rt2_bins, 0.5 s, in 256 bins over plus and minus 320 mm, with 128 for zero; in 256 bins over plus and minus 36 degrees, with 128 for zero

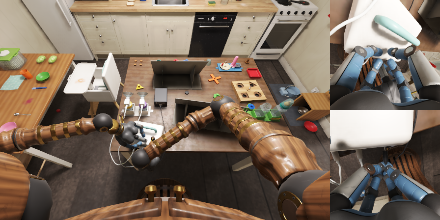R 319 93 36, 22 -4 -97, -87 -47 -17, 0, tips 0 -6 179, 6 3 182, -6 7 183, -13 -4 184. L 413 143 134, 7 -46 -88, 89 -37 27, 26, tips 0 23 179, 22 0 178, 1 -23 179, -23 0 179. Base. Head 0 57. Camera 104 3 938, 54 0 -84, 0 -100 0

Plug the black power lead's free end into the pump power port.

0 128 128 127 128 128 128 255 128 123 132 136 128 136 128 136 135 120 128 136 128 128 128 128 128 128 221 128 128 128 128 128 128 128 128 128 128 128 128 128 128 128 128 128
